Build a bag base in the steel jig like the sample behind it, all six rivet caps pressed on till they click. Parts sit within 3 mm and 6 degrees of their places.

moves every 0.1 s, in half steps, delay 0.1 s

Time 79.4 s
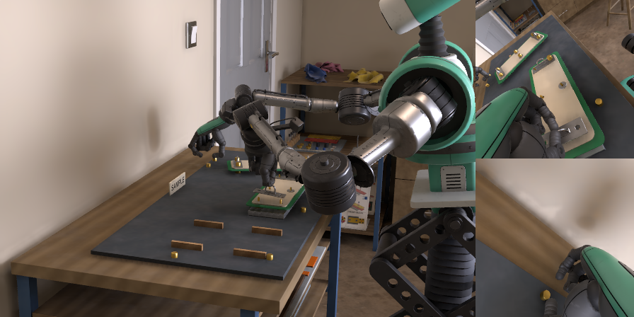C515 R477639777500600501404499530017t517524606i517569608m506544574r490540566l479539560e586597775 L519628673505600495475496403000t518462606i519449608m507456570r490460562l479461556e542597579

L498506501494500494500
L499514503490502489500
L499514503492502490500
L500512500
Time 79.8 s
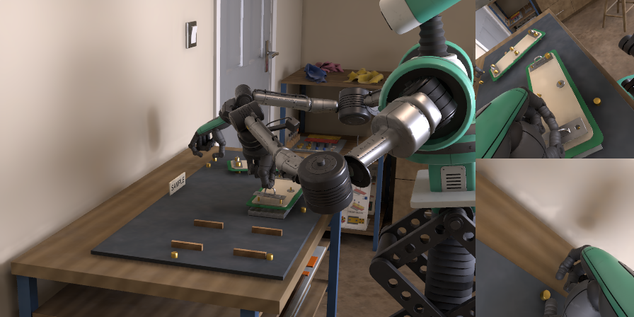C515 R477639777500600501404499530017t517524606i517569608m506544574r490540566l479539560e586597775 L519630673510599490474493404000t518462606i519449608m507456570r490460562l479461556e541598581

L502510499
L502510499
L500508500
L500508500
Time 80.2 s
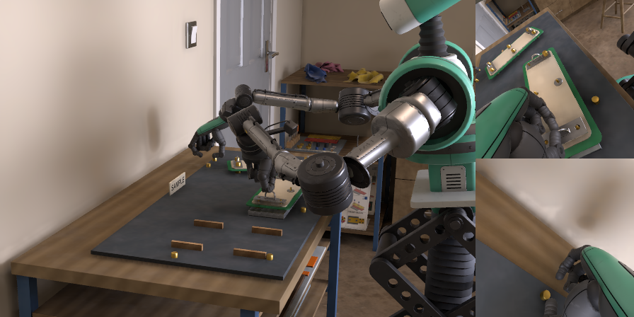C515 R477639777500600501404499530017t517524606i517569608m506544574r490540566l479539560e586597775 L519633673511599490474493404000t518462606i519449608m507456570r490460562l479461556e541599582

hold
hold
hold
hold
R500514500t500503500i500497500 L500500500i501503498
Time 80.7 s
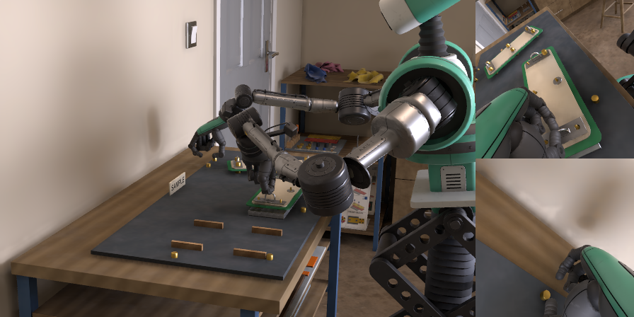C515 R477639777500600501404499530017t517524606i517569608m506544574r490540566l479539560e586597775 L519634673511599490474493404000t518462606i519449608m507456570r490460562l479461556e541599582

R502530499t500505500i500495500 Lt500499499i500501499
R502534499i500495500 L500502500t500501500i500499500
R500524500i500495500 L500500500t500502500
R500512500500502500500i501495500 L500498500t500502500i500498500
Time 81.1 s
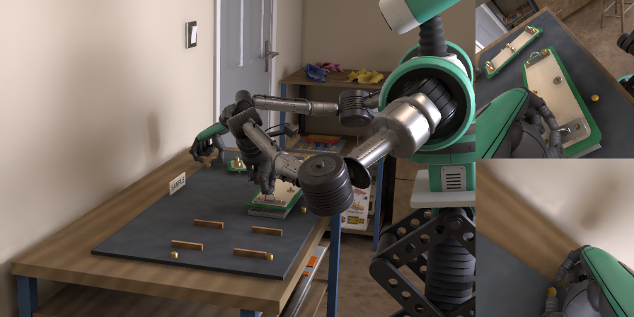C515 R478644777500600501404499530011t517528606i517565608m506544574r490540566l479539560e586599774 L519634673511599490474493404000t517462606i519449608m507456570r490460562l479461556e541599582

Rt501502500i501495500 L500492500t500503500i499497500
Rt501503500i501495500 L500482500t500506501i499492500m500500501r500500501l500500501
Rt500503500i500495500 L499472496500498500500t500510501i499487500m500500502r500500502l500500502
Rt499504500i500495500 L483478474501488502500t499512501i498486500
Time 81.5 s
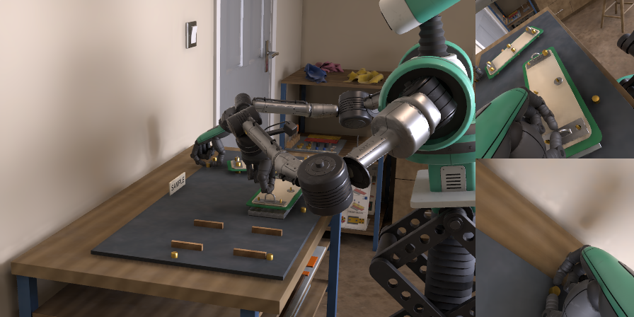C515 R477646777500600501405499530006t518531607i519559608m506544574r490540566l479539560e586600774 L519632673511599490474493404000t517466606i519445608m507456570r490460562l479461556e541598582

Rt500499499i500499499 L464492451501476502500t500508501m499500503r500500502l500500502
R502494499t501501499i501497498m500500499r500500499l500500499 L455500435501468504500t500502499r500500502
R501484497500498500500t501504497i501495496m500500497r500500497l500500497 L452500432503464503500
R504464494500490500500t501506497i501495497l501500497 L449498431501464504500m500500501l500500501
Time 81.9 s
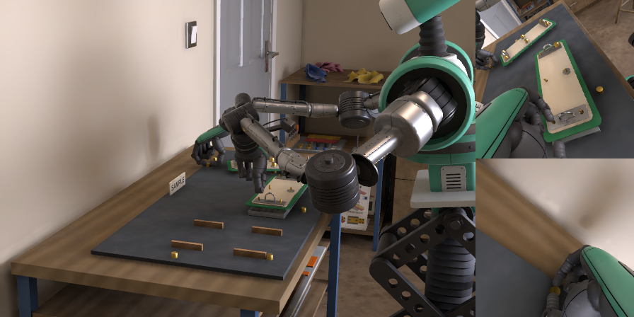C515 R478645777500600501405500530003t518532606i519557608m506544573r490540565l479539559e586599774 L511630663511599493492494401017t517476607i517431608m506456573r491460565l479461559e546594571

R511448484500482500500t500505498m500500497r500500497 L450498432501464504500
R530444456500472500500t499505498i501493497m500500497r500500497l501501497 L452498432502464506500
R547450432500466500500t499503499i501494498m500500497e533492529 L452500432501464504500
R558466415499464498500t499504498i501494497m500500497r500500497l500500498e539496527 L451500430501466504500
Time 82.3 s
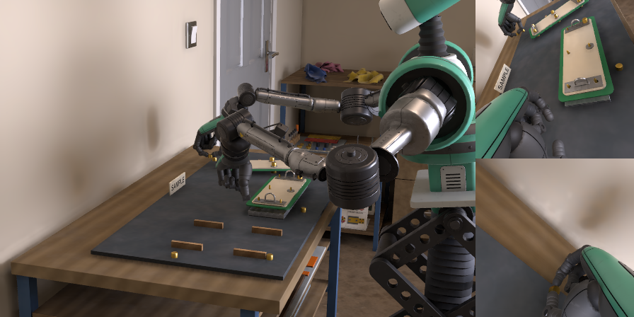C515 R480636773499600501402499519002t519534606i518557608m506544570r490540562l479539556e589598777 L502629650510599497515495401017t517475606i517431608m506457574r490460566l479461560e552589564

R560482410499462498500i502493496m500500497r500500497l500500498 L449500431499466504500
R562494407497462499500t500505497m500500497l500500498 L450500432499464504500
R562498407497462499500m500500497r500501498l500501498 L450498432499464504500
R564500407499462498500 L452498432500464506500
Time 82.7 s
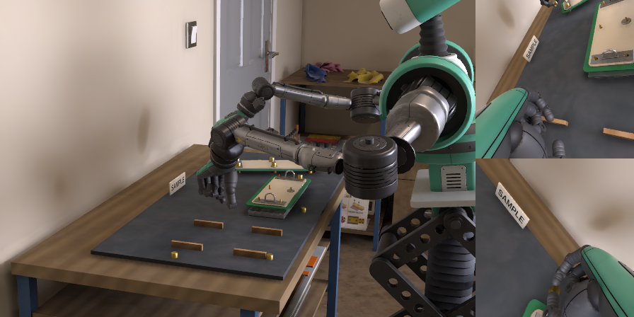C515 R492631755499600501400499492002t518534606i519557609m506544566r491540559l479540553e597598782 L491630636508600500540496408017t517475606i517431608m506457574r490460566l479461560e558582558

R564502407499462498500m500501498r499501499l500501499 L452500432500466506500
R564502407499464498500 L452500432499466504500
R564500407497464499500r499501499l500501499 L450500432497464505500
R562502407497462499500 L450504434497464505500
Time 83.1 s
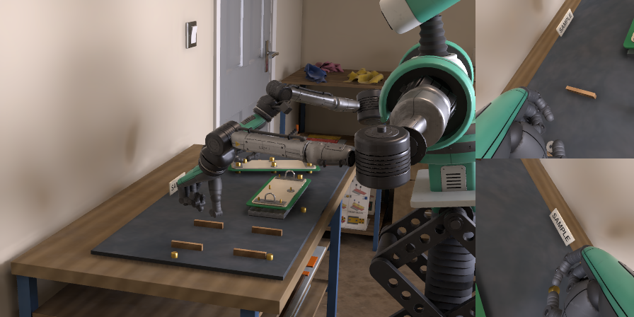C515 R505631735499600501406500466002t518534606i520557609m506545563r490541557l479541552e601600783 L481630622504600501562498422017t517475606i517431608m506457574r490460566l479461560e562577554

R562500407499462498500 L452510434497466505500
R562500407499462498500i500492495r500502499 L453520436497464505500
R562500407499464498500t500504498i500493496e489508491 L457530441497466505500
R562502407499464498500e485508488 L470536462499472503500
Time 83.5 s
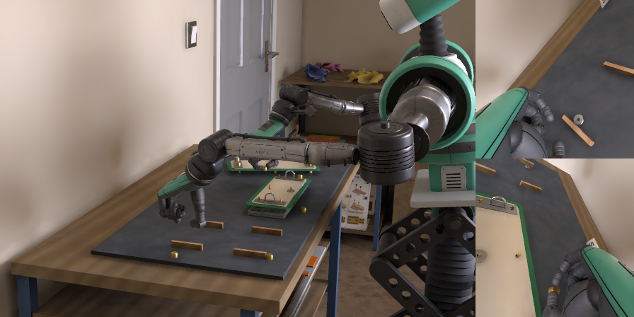C515 R518631716499600501418500442002t518534606i519557609m506545563r490542556l478542551e602602782 L470632608501600501580500440017t517475606i517431608m506457574r490460566l479461560e563576553

R559504413497464499500e482512483 L485534480499480503500
R548506429497470499500t500503498i501494496 L496522493499488503500
R535510448500478500500t500502499
R518504473500488500500t500501499i501495497m500500501r500499501l500500501
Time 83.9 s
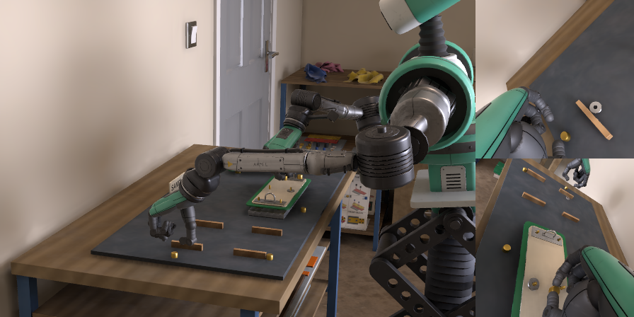C515 R531633697500600501437500423003t518534606i518557609m506545563r490543556l478542551e598605778 L466639602499600500589501454017t517475606i517431608m506457574r490460566l479461560e563578554

R508502491m500500502r500499502l500499502
Rm500499503r500499502
Rt499501499r500500502l501499502
hold
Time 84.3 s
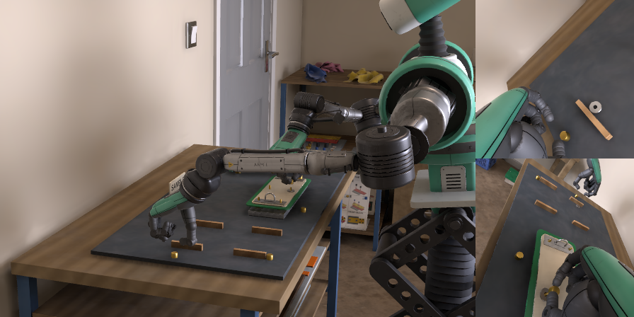C515 R533633695500600501439500420003t519533607i518557608m506544565r490542558l478541552e597605778 L466639602499600500589501454017t517475606i517431608m506457574r490460566l479461560e563578554

R501506502
R503510501
R503512501
R498510501
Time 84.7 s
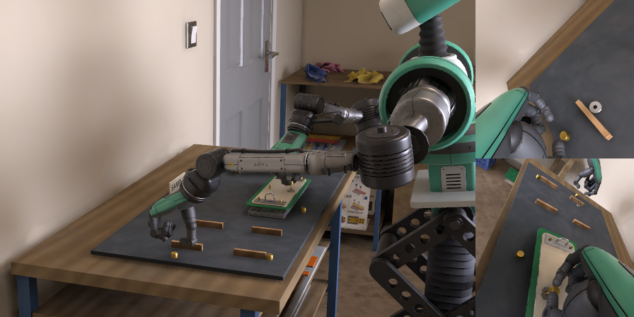C515 R533634695500600500439500421002t518533607i518557608m506544566r490542559l479540553e598606778 L466638602499600500589501454017t517475606i517431608m506457574r490460566l479461560e563578554

R498510501
R500508500
hold
hold
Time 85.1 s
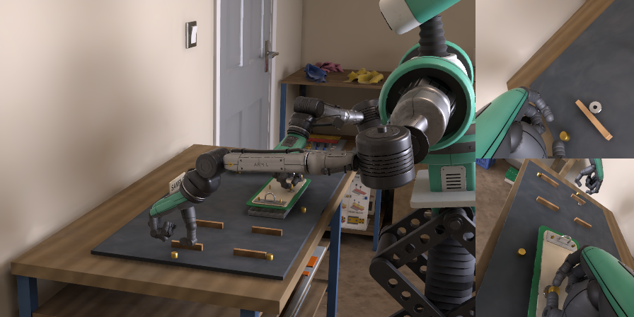C515 R533637695500600500439500421002t518533606i518557608m506544566r490542559l479540553e599606778 L466638602499600500589501454017t517475606i517431608m506457574r490460566l479461560e563578554

hold
R500500500i500498499 L500516500t500495500i501506499
R500502500t499500500i500499500 L500530500
Rt500499500i500501500 L500534500i501505500
